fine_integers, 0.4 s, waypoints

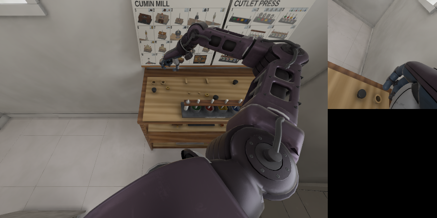R 504 -296 244, 0 0 -100, 76 64 0, 21, tips 14 16 91, 14 63 94, 5 36 64, -8 34 55, -18 32 50. Base. Head -30 57. Camera 111 -38 606, 47 -27 -84, -50 -87 0
50388,-29557,24351,13230,28473,-29,2066,1367,1649,9149,1397,6326,9372,530,3623,6371,-802,3377,5524,-1816,3250,5022,0,0,0,-5204,9994

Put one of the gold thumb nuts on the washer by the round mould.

50390,-29556,24349,13230,28475,-31,8060,1313,-974,10388,1788,8911,10417,622,8436,10549,-805,3373,5519,-1804,3247,5028,5,5,0,-5206,9993
